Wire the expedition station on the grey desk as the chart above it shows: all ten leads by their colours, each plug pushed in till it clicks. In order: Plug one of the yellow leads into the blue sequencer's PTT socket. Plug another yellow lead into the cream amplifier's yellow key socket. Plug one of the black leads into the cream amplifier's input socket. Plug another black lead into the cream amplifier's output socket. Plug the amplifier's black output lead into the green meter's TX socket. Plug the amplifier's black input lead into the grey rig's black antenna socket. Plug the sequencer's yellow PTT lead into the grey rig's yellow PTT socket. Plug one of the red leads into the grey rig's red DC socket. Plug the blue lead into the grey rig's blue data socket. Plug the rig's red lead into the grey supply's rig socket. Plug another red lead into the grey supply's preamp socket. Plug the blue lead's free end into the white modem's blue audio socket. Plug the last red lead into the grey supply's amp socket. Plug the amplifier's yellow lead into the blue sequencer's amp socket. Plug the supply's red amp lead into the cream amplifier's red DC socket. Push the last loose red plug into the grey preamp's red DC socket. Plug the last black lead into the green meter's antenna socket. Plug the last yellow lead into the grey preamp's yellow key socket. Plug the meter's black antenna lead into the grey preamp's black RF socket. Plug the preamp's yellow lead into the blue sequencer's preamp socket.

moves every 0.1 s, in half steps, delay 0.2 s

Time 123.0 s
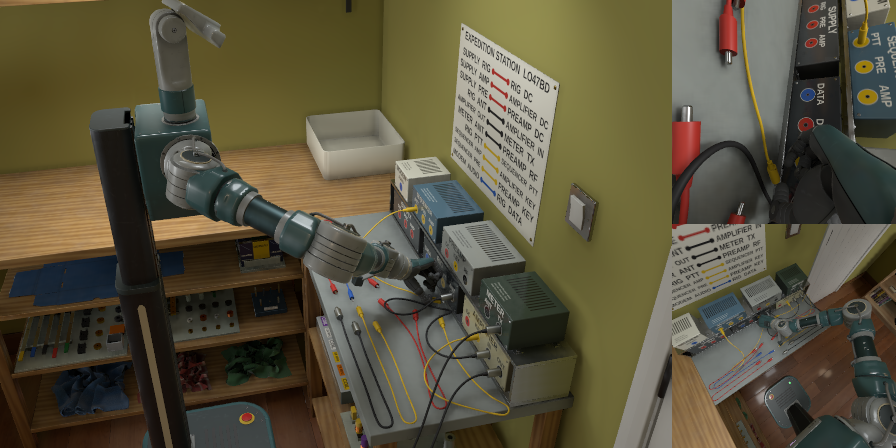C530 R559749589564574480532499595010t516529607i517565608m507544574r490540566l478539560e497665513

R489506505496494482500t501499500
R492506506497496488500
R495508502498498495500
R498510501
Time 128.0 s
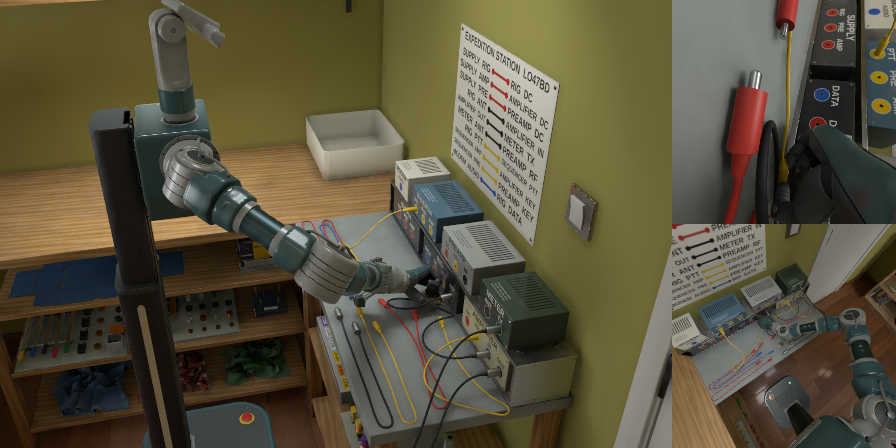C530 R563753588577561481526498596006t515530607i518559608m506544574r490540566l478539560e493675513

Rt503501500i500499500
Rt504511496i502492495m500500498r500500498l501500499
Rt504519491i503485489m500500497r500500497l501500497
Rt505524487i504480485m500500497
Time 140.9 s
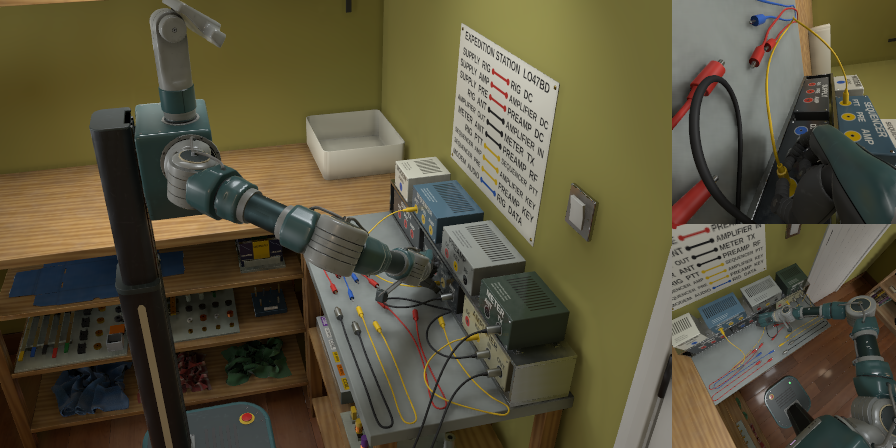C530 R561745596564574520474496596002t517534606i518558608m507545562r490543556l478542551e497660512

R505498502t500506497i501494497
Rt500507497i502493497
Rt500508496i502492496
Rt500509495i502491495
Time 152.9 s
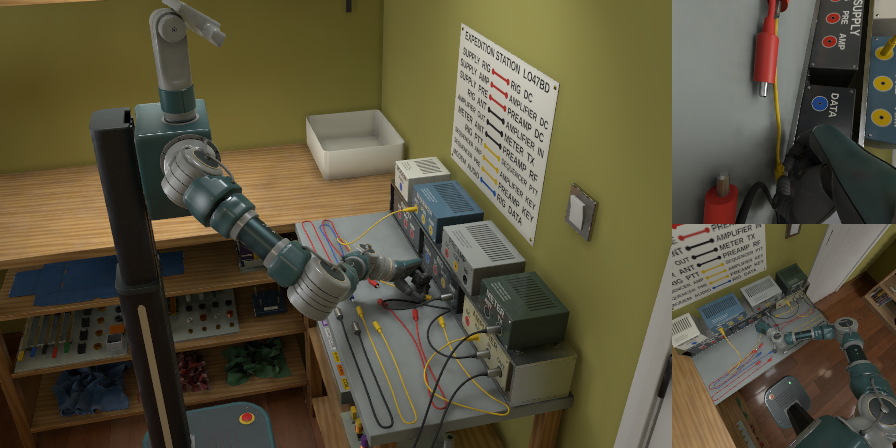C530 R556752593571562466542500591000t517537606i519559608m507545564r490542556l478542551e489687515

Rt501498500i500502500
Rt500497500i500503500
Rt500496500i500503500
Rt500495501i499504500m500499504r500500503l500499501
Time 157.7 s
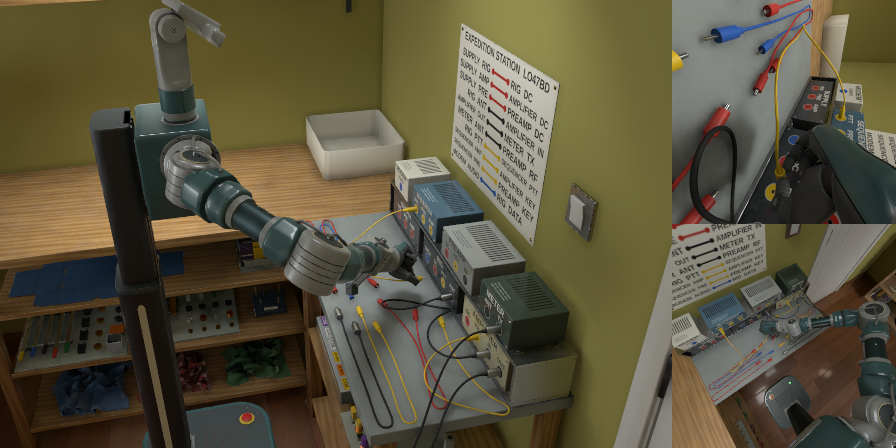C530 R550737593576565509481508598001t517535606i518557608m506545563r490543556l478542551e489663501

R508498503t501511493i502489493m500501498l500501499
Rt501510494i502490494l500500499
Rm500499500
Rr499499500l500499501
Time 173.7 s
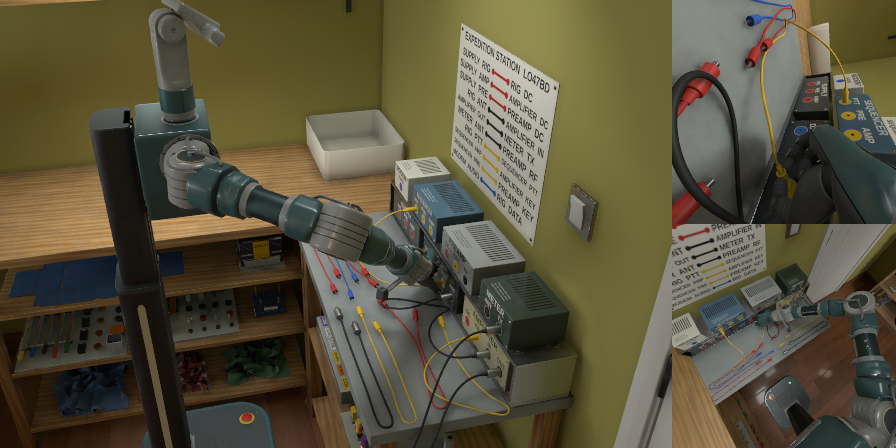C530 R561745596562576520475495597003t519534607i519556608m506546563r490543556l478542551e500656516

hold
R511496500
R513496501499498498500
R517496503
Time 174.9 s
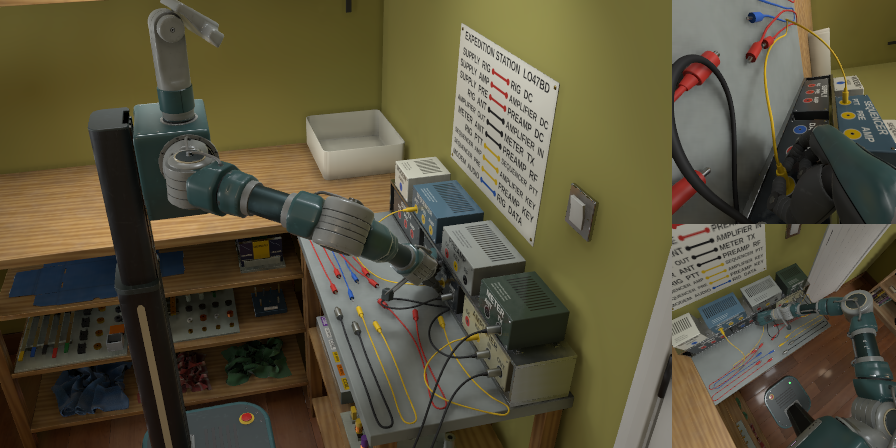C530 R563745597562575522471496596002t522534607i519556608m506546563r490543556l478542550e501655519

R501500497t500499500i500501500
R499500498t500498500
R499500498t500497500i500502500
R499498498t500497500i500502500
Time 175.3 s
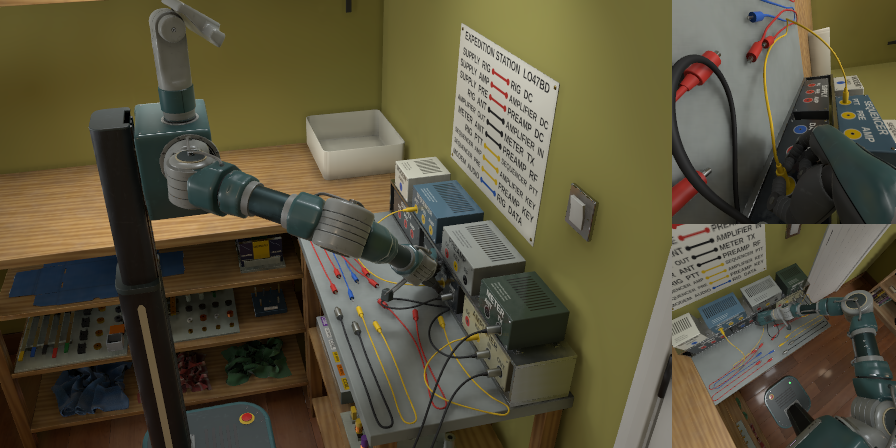C530 R563745597562575522471496596003t522533607i518557608m506546563r490543556l478542550e501655518

R495492498t499495501i499507500m500499502r500499501l500499501
R488484497t498498500i499505500m500499504r500499502l500499502
R471476493500504500500t497499499i499505500m500498507r500497504l501498506
R453470493501508502500m500499507r500498506
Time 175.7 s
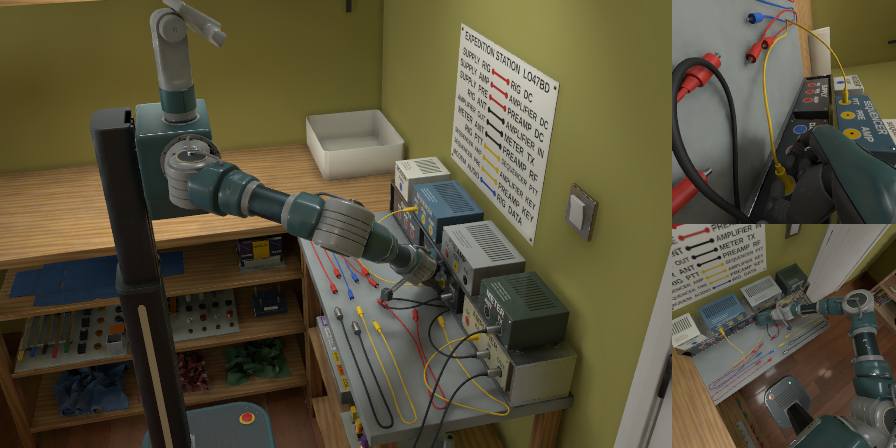C530 R562744596562575522472496596010t521528607i518562608m506545564r490543557l478541551e501654517

R432470491499514503500t498500499m500500506r500500504l501498504
R417474496499520503500m500500504r500500502l500499503
R415482505500530504500t499500500m500500503r500500502
R422486513501540506500r500499503l500500502
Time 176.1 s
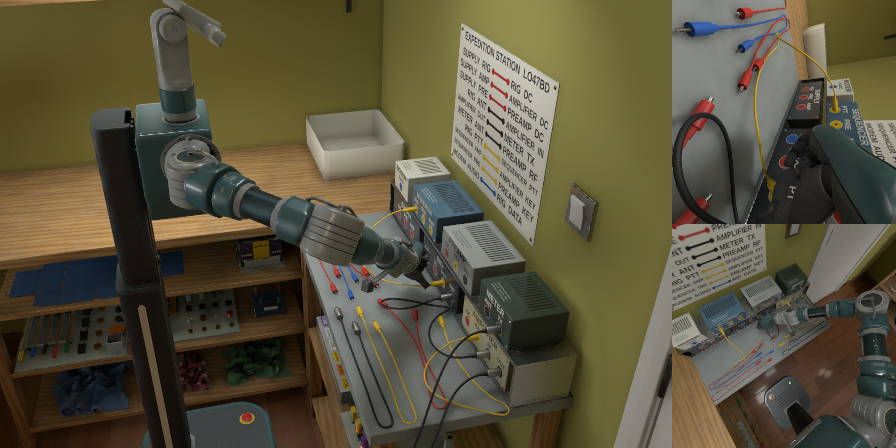C530 R551738594563576516480496598011t518528606i517565608m506544572r490541562l479539557e496652508

R435492521501550506500r500500502
R447494528500558504500r500500502
R454494534500562504500
R455496536501562506500
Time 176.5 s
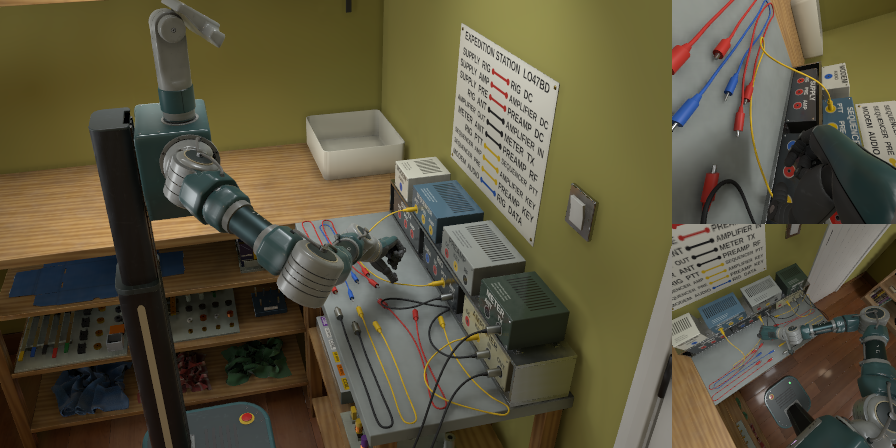C530 R535736596561579496513495599011t518528606i517565608m507543574r490540565l479539559e486667499

R456502535501562506500
R461512535499562507500e527562595
R468528536499558507500e521560600
R476540535498550505500e510558592
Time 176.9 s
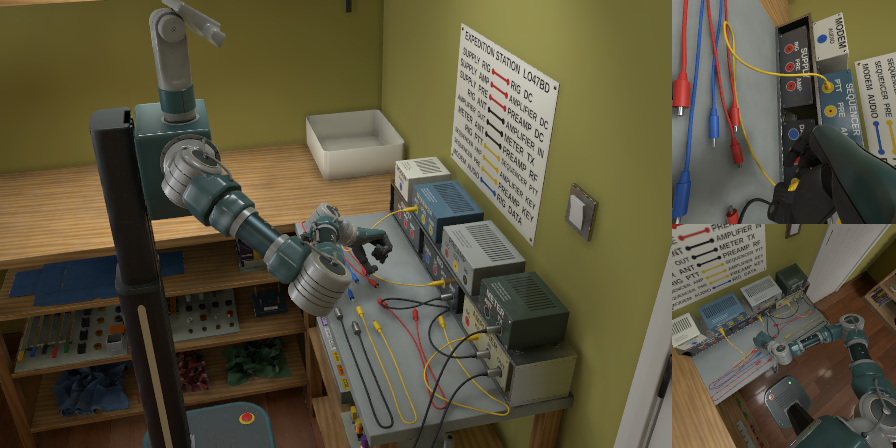C530 R526736602549582471556496583011t518528606i517565608m506543574r490540566l479539559e490682512

R485546526497538503500e500548572
R492544517498526501500e495534548
R495534509498512501500
R496520506498504501500
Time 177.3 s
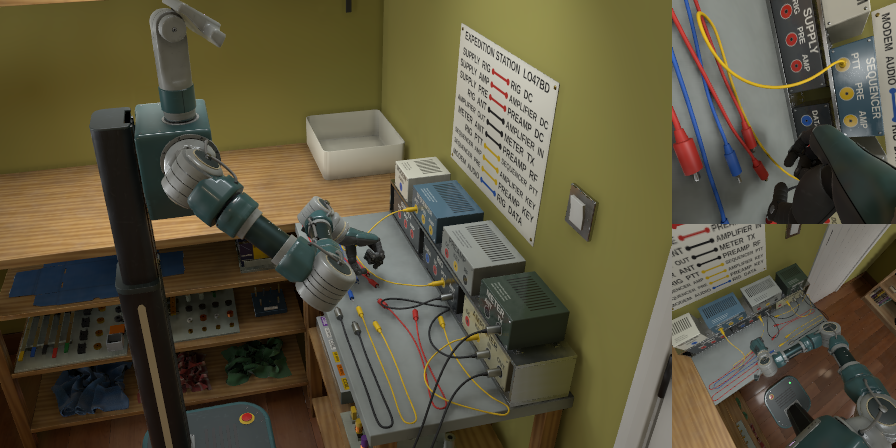C530 R521745608533584457581499559011t518528606i517565608m506543574r490540566l479539559e492694531

R497510503
hold
hold
hold
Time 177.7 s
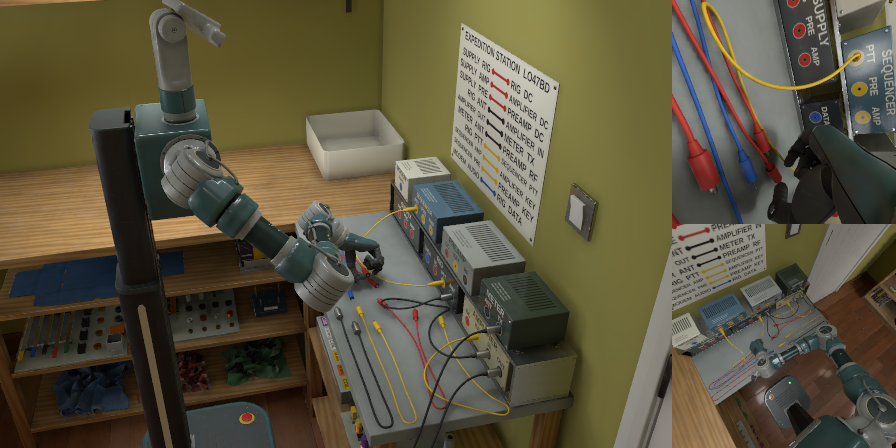C530 R521749609531584455583500556011t518528606i517565608m506543574r490540566l479539559e491697535

R501500502499500498500
R503500501493498494500
R503502503488498492500
R505506502487500491500
R503506503487498491500
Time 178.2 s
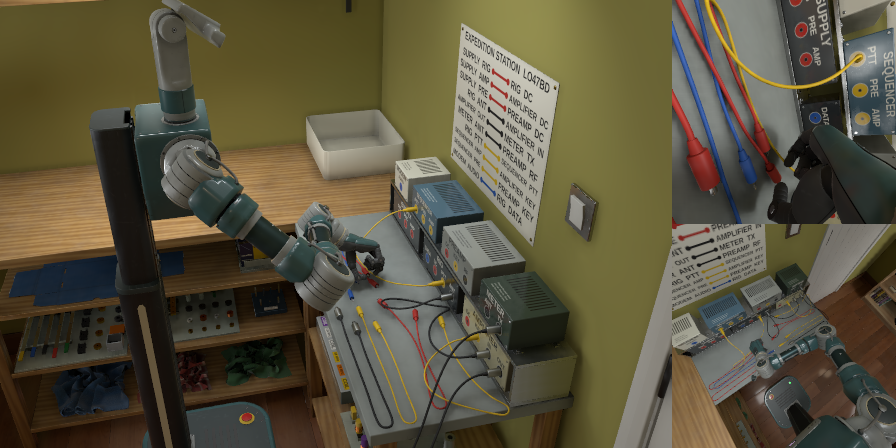C530 R522749608533581452583499556011t518528606i517565608m506543574r490540566l479539559e491697535

R503506501487498491500
R503506501490500493500
R501508502
R498510501
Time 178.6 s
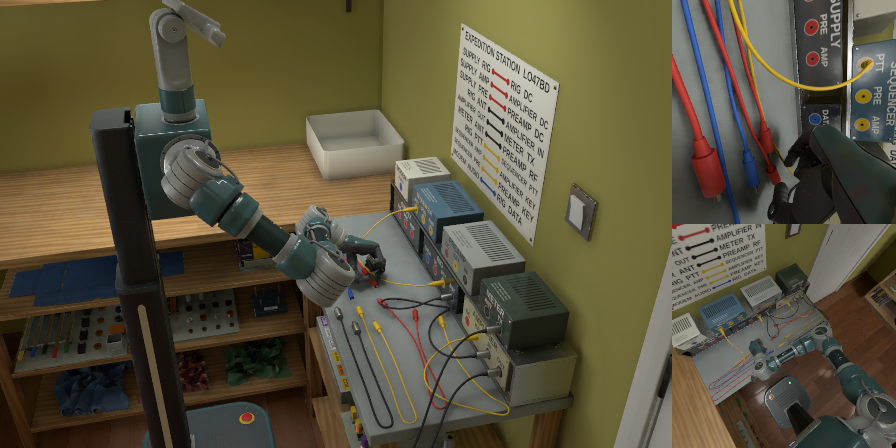C530 R523750608539574445582499557011t518528606i517565608m506543574r490540566l479539559e492698539

R497510499
R498510501
R498510501
R497508503
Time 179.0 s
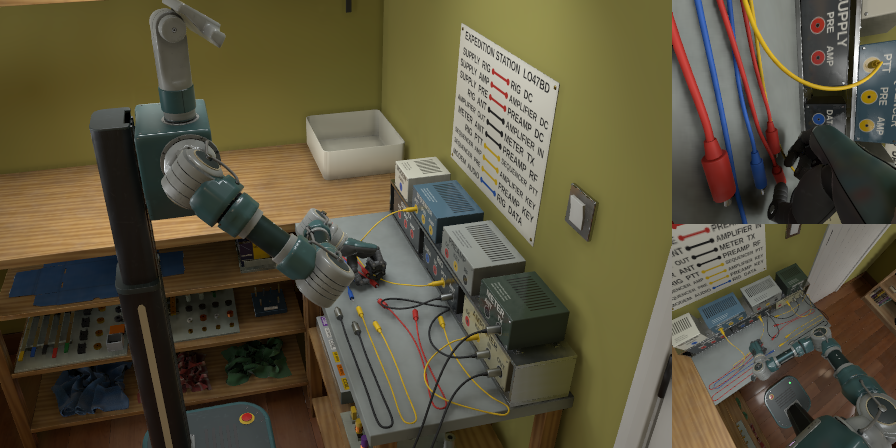C530 R523752608539573444582499557011t518528606i517565608m506543574r490540566l479539559e491699540

R498508501
R498508501
R498508501
R498498501
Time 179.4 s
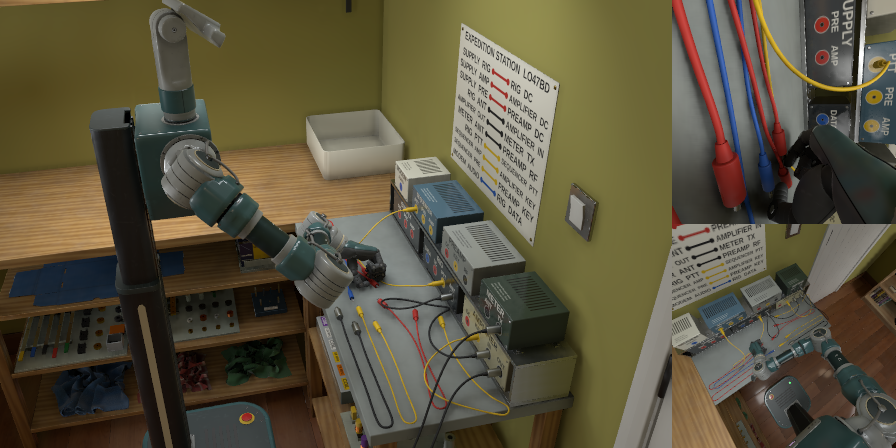C530 R523754608539573445582499557011t517529606i517565608m506543574r490540566l479539559e491700541

hold
hold
hold
hold
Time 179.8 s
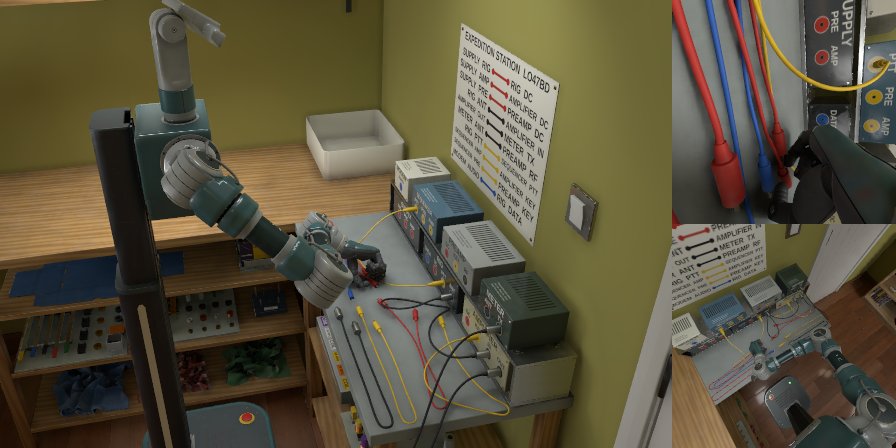C530 R523754608539574445582499557011t517529606i517565608m506543574r490540566l479539559e491700541

hold
R498502501
Rt500503500i500497500
Rt500505500i500495500
hold
Ri500495500
Ri501495500
Rt500501500i501495500
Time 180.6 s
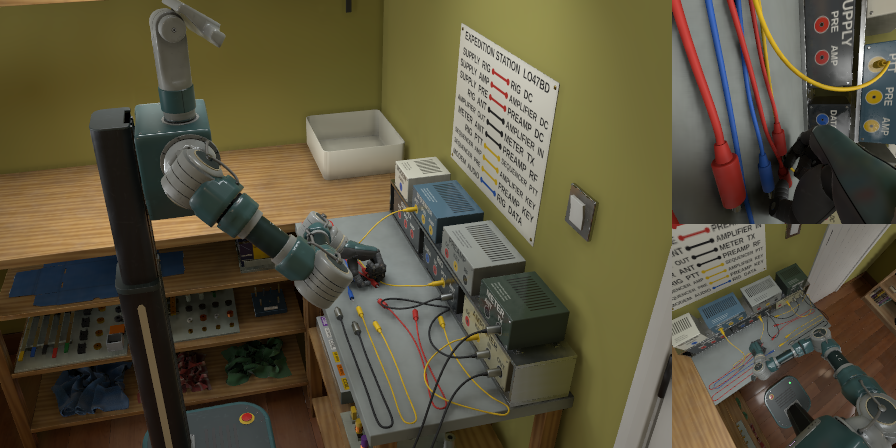C530 R524754608539574445582499557006t517532606i518563608m507543574r490540566l479539559e491700541

Rt500502500i500497500
Rt501506497i502491496m500500499r500500499
Rt502515491i503484490m500500497r500500497l501501498
Rt503521486i505478484
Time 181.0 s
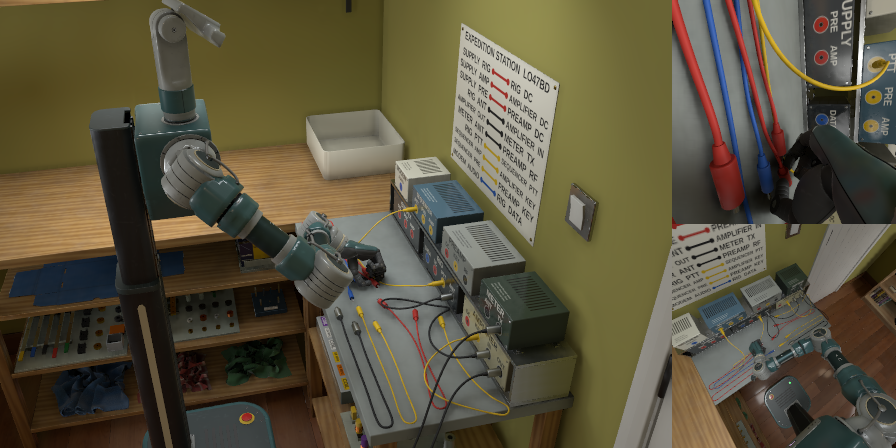C530 R524754608539574445582499557003t517534606i518560609m507543574r490540566l479539559e491700541

Rt503521487m500500497r500500497l501500497
R501500493m500500497r500500497l500500498
R509494481m500500497l500500498
R519494469t503522486m500500497r500500497l500500498
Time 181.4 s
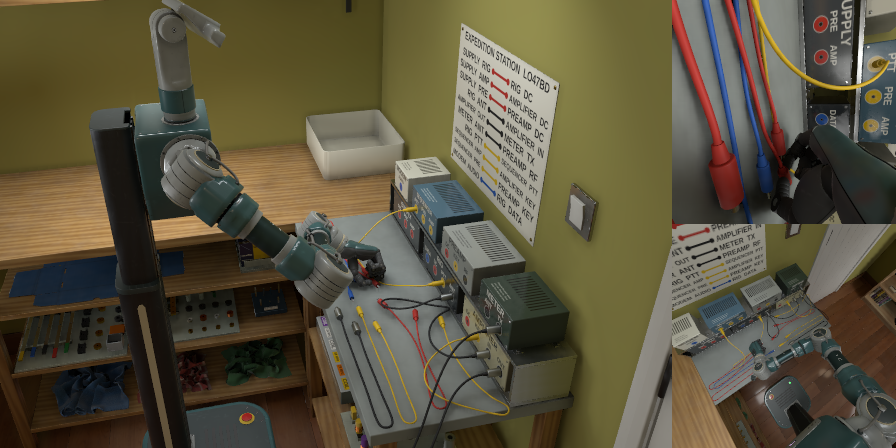C530 R524754608539574445582499557002t517535606i519559608m507544571r490540563l479540557e491700541

R524494465t502518489i504481488m500500497l500501498
R525490463t501514492i503485491m500500497r500501497l500501498
R524486465t500510494i502488494m500500497r500501497l500501498
R518478472m500500497l500501498
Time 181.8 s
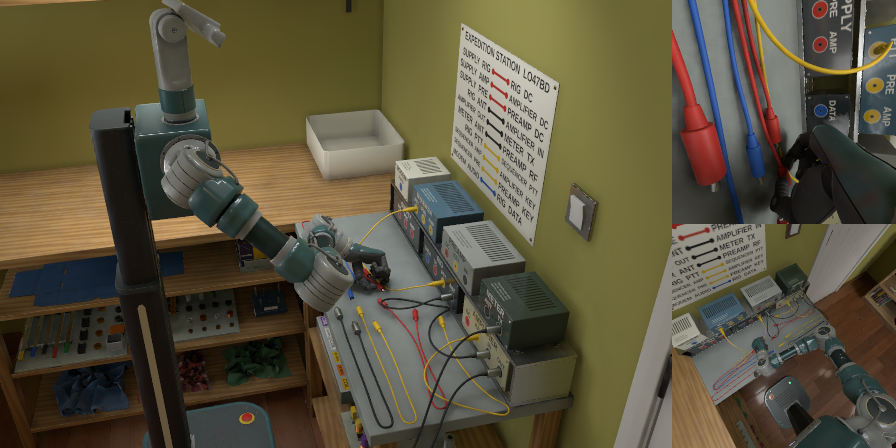C530 R527753602539574444582499557002t518535607i518559608m507544567r490540560l479540554e491698535

R512472482m500501498r500501498l500501498e508476479
R505480491
R502492499
R498498501497500499500t501511494m500501499r499502499
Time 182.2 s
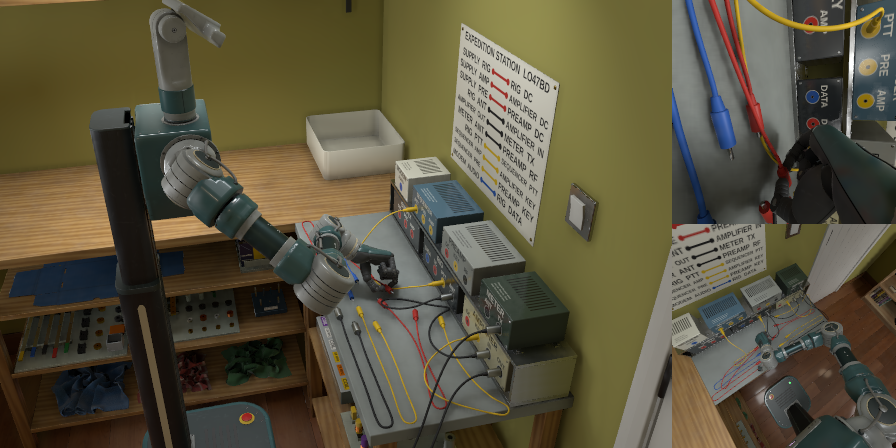C530 R532749596539574445582499557002t518534607i518559609m507544563r490541557l478541552e491693528

hold
hold
R499496503500492500500
R502492504502484499500
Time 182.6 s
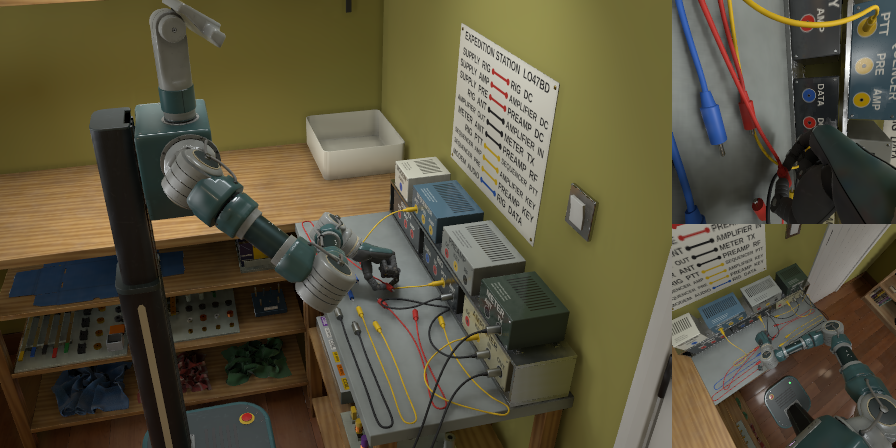C530 R532748595539573444582500557003t518534607i518559609m507545562r490543556l478542551e492693528

R505486506503472501500
R507480510503460501500
R511474510503450501500t501512493i503487492
R512470512503442501500t501514492i503485491
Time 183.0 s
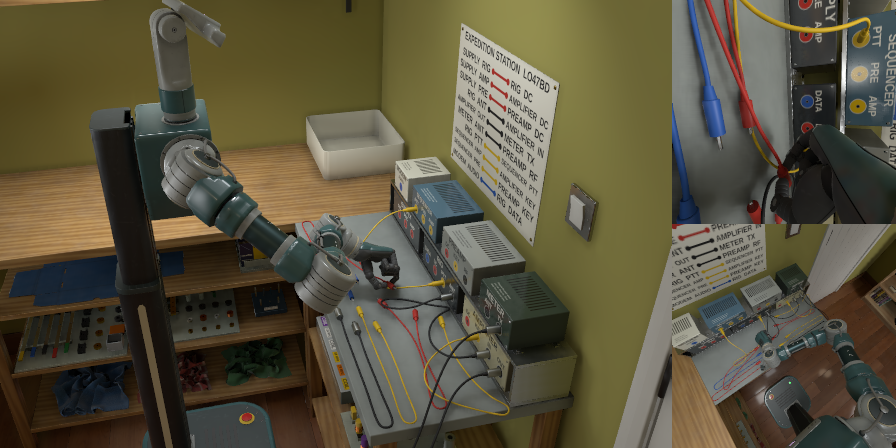C530 R533746596545574450575499567003t518534607i518559609m507545562r490543556l478542551e492690524

R513468514503438503500t502517490i503483489e497434440
R515468513503438503500t503518490i502481487
R518470516503438503500t504520488i503479485
R522474519503438503500t504522486i505477483
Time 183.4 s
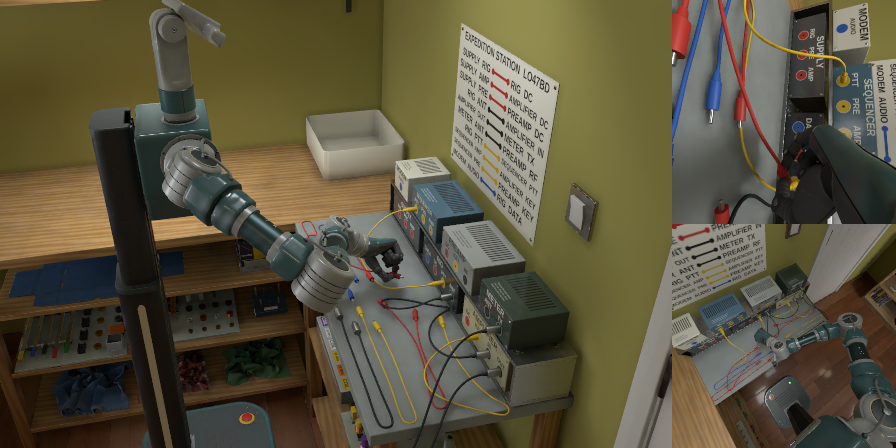C530 R537741600561575473541499591002t517535606i520558609m507545562r490543556l478542551e491679512

R529480520503442503500
R534488522503450503500
R534496518503464501500
R530500513503478501500
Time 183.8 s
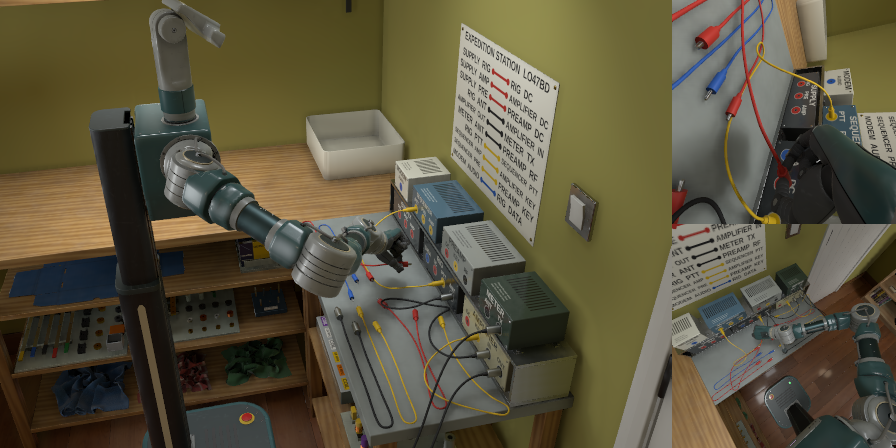C530 R542735605565576504497498600003t517535607i518559609m507545562r490543556l478542551e493665507

R519504509501488502500t503521486i505479484
R511506504t503517490i504483488l500501499
Rt502512493i503486491m500500499r500501499
R498502501t502511494i503488492r500500499
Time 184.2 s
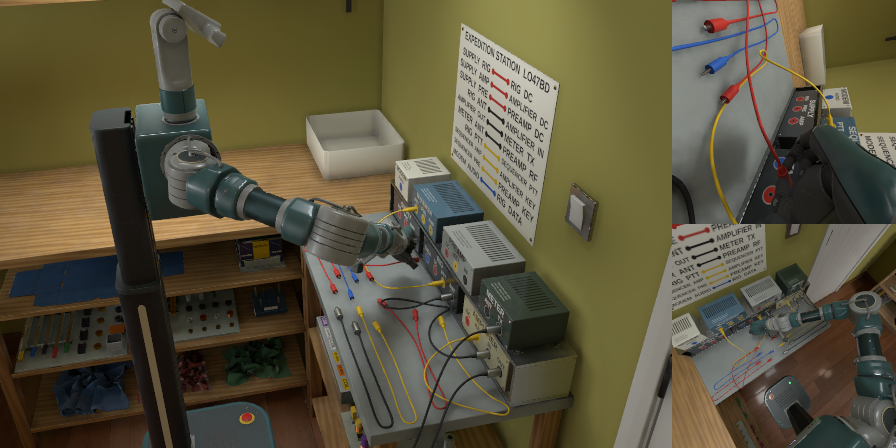C530 R548735608562576517478496597003t517534607i518559609m507545562r490543556l478542551e498655513

Rt501511494
Ri501488493m500500501
hold
R503500503499502498500
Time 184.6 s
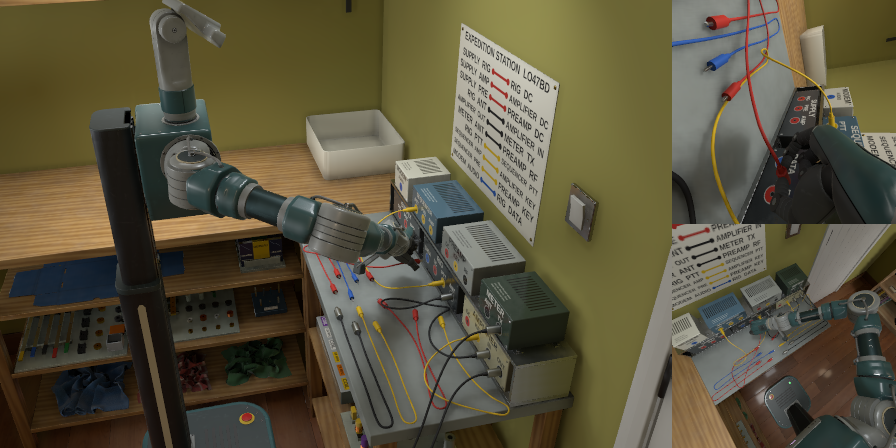C530 R549736608562577517478496597002t518535606i522558609m507545561r490543555l478543550e499655514

R513506505500504496500
R520514506501504493500
R523520507501506493500
R518522505502504495500
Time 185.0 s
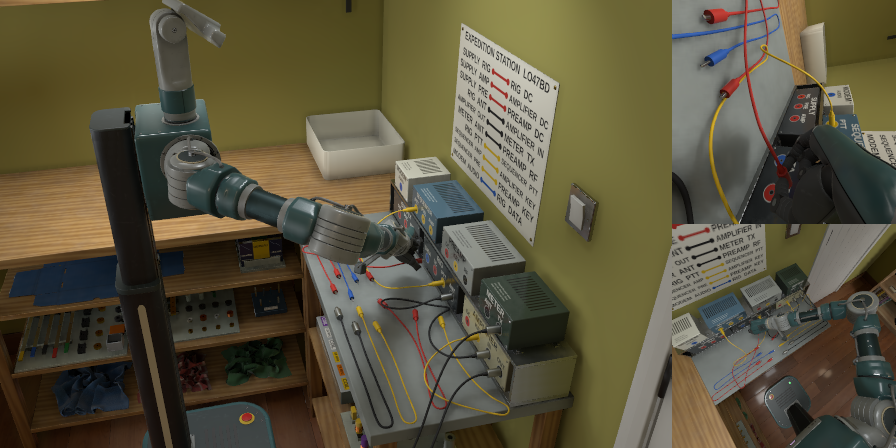C530 R551737608563576516479496598003t518534607i518558609m507545562r490543555l478543550e499657514

R508524503501502497500
R501522502
R499518503
R498510501
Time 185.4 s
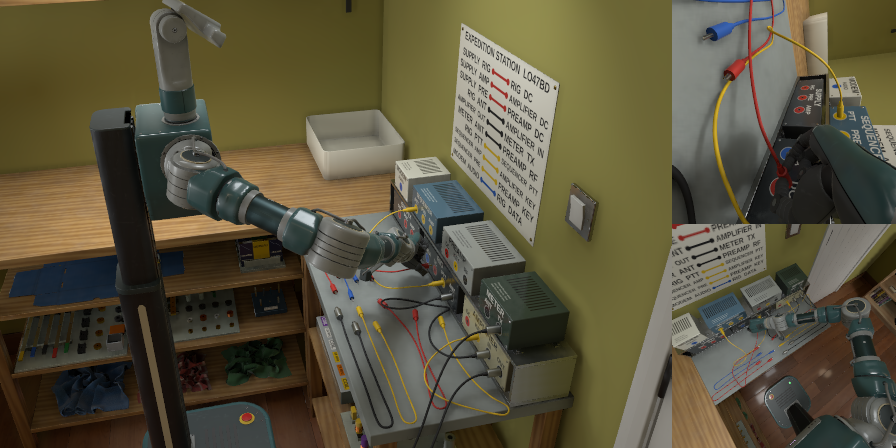C530 R555742609566573515482496598003t518534607i518558609m507545562r490543555l478543550e498664515

hold
R498500501
hold
hold
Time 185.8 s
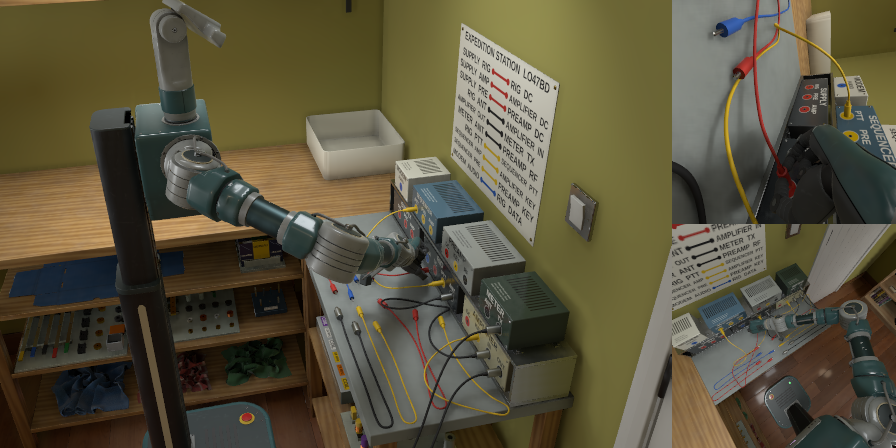C530 R555744609566573515482496598003t518534607i518558609m507545562r490543555l478543550e498667516

R495500504498496505500
R500500504497490512500
R506498504496488515500t501512493r500500501l501499501
R509498500496490515500
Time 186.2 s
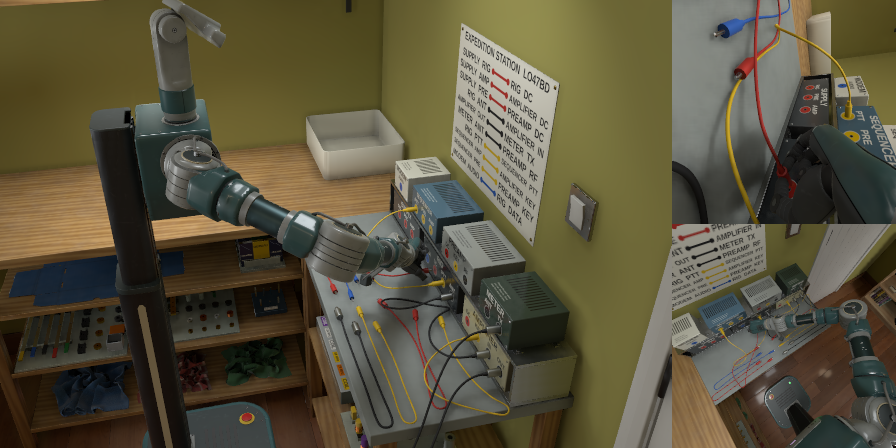C530 R555745609565574516481496598003t518534607i518558609m507545562r490543555l478543550e499665517

R508498499497492512500t501512494
R509498500t501511494
R508498503
R503498503
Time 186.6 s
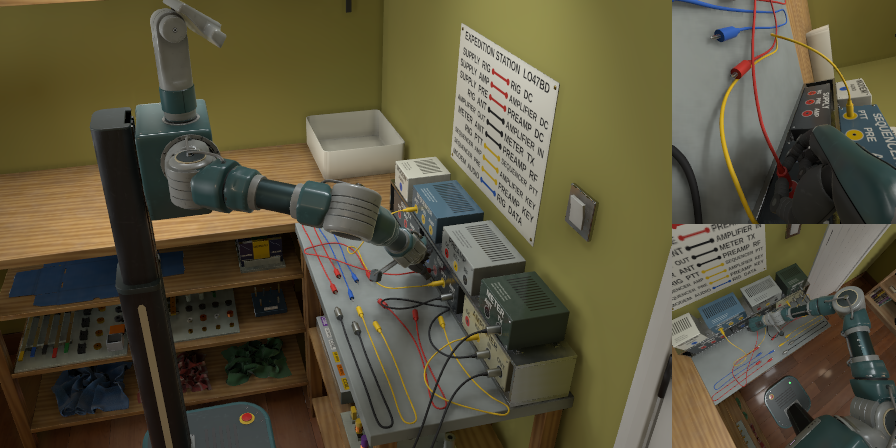C530 R557745610555581519473496596003t518534607i518558609m507545562r490543556l478542551e505650528

R503498503t501512494i503488493
Rt501515492i503485491
R499500503500498500500t501517490i502484489
Rt501519489i500483488
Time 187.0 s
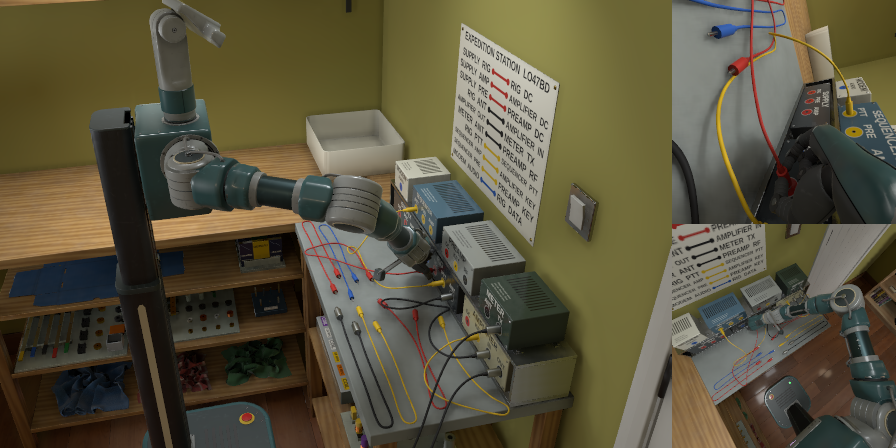C530 R558745610555582519473496596003t519534606i520558609m507545562r490543556l478542551e506649530

Rt502521487i503480486
R501498502t502523485i504479484
hold
hold
